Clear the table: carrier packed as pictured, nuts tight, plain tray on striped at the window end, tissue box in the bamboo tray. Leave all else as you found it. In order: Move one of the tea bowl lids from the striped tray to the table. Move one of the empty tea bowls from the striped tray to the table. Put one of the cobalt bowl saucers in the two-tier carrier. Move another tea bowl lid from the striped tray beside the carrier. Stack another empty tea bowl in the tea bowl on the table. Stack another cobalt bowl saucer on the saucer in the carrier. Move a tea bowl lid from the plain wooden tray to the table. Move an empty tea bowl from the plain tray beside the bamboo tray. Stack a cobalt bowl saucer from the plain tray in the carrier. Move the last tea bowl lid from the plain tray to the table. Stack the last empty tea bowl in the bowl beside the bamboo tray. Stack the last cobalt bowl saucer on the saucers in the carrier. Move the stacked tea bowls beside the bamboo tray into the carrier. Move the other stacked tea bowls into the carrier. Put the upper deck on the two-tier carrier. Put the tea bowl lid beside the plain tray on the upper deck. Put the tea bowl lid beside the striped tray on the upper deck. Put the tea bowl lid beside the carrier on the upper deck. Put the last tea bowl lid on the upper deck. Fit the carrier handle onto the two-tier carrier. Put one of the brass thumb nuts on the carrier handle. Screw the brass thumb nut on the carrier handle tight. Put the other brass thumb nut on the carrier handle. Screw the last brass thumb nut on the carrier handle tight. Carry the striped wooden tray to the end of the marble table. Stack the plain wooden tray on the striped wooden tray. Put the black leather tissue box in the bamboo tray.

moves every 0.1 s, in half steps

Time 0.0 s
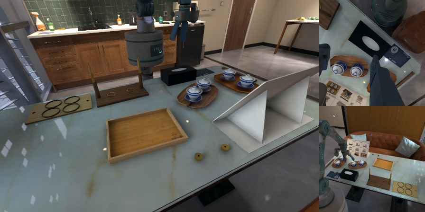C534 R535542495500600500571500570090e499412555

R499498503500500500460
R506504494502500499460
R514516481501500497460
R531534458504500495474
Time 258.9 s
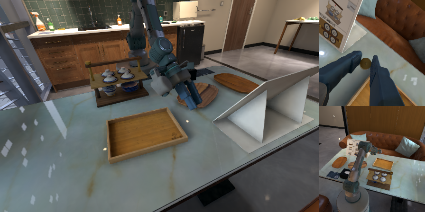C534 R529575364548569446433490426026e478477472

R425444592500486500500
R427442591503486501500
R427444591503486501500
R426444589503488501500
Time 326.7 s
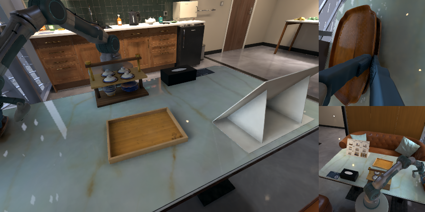C534 R322598366451586511584544530004e381496438

R500510504509502470500
R500504504515500462500
R502500504516500459500
R503500505514500460500
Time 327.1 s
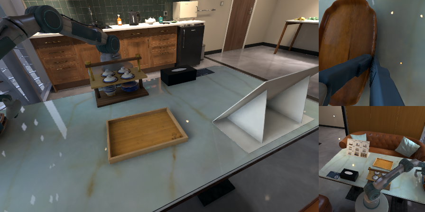C534 R322600366474595520593519533004e374505436

R505508504510500472500
R505516504506500485500
R505516504503500494500
R502512504501500497510
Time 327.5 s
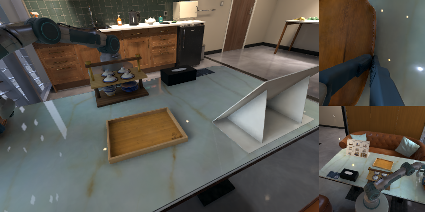C534 R323603367488596525594503533003e370515434

R502508504
hold
hold
hold
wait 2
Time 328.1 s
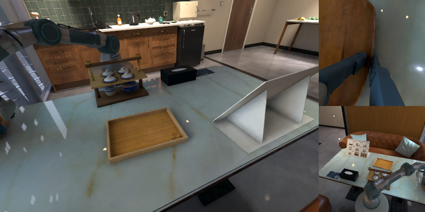C534 R323604367488596525594503533016e369515434

hold
R500496504
hold
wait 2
R503482505
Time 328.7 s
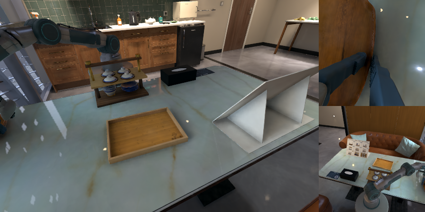C534 R323604367488596525594503533016e369515434

R508464507
R525444509499496498500
R546436513500490496540
R579440518500482496540
